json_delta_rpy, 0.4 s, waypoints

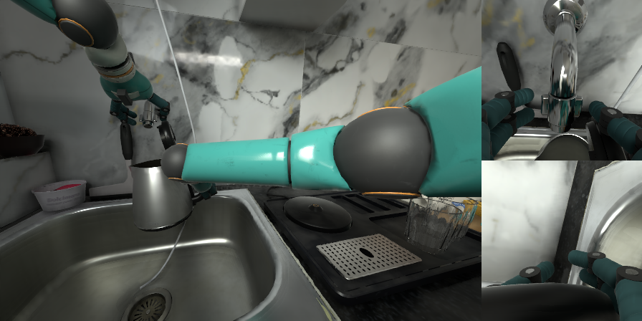R 717 -29 61, 85 -22 -48, -52 -28 -81, 20, tips 0 -17 144, 12 15 145, -12 26 147. L 697 126 265, 85 -2 -52, -1 -100 2, 58, tips 0 38 145, 12 -37 146, -12 -37 146. Base. Head -13 12. Camera 200 -21 242, 95 -22 -21, -22 -97 0

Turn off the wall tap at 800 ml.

{"right": {"position": {"x": -1.3, "y": 0.7, "z": 3.1}, "rotation": {"roll": 2.8, "pitch": 1.1, "yaw": -0.3}, "grip": 0.06, "thumb": {"thumb_x": 0.0, "thumb_y": 0.0, "thumb_z": 0.4}, "index": {"index_x": 0.0, "index_y": 1.4, "index_z": 0.6}, "middle": {"middle_x": 0.0, "middle_y": -9.0, "middle_z": -1.3}}, "left": {"position": {"x": -1.0, "y": 0.3, "z": 1.0}, "rotation": {"roll": 0.5, "pitch": -0.1, "yaw": 0.0}, "grip": 0.37, "thumb": {"thumb_x": 0.0, "thumb_y": -5.0, "thumb_z": 0.0}, "index": {"index_x": 0.0, "index_y": 5.0, "index_z": 0.0}, "middle": {"middle_x": 0.0, "middle_y": 5.0, "middle_z": 0.0}}}
